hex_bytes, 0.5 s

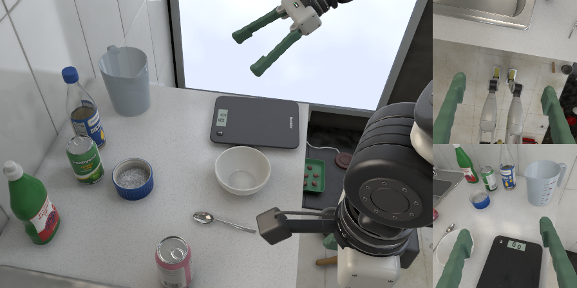R 68 600 799, -79 56 -24, -28 2 96, 112. L 142 516 213, 0 100 0, 18 0 98, 124. Camera 821, 0 75 66, 100 1 0

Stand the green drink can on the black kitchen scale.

9C6722D4E8158A77ED53D8007FE8008008007FF000
